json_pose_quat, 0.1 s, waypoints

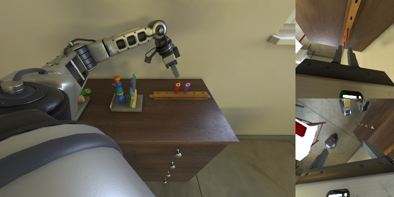R 280 -195 352, 0 0 -100, 0 100 0, 110. L 537 297 154, 34 -36 -87, 72 70 -1, 18. Base. Head 45 44. Camera 99 58 446, 52 51 -69, 70 -71 0
{"right": {"position": [0.280, -0.195, 0.352], "rotation": [0.001, 0.000, -1.000, 0.000], "gripper": 0.110}, "left": {"position": [0.537, 0.297, 0.154], "rotation": [0.235, 0.375, 0.891, -0.104], "gripper": 0.018}, "base": [0.000, 0.000, 0.000], "head": [0.777, 0.763]}

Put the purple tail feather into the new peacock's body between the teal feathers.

{"left": {"position": [0.572, 0.268, 0.128], "rotation": [0.237, 0.372, 0.892, -0.099]}, "head": [0.775, 0.763]}
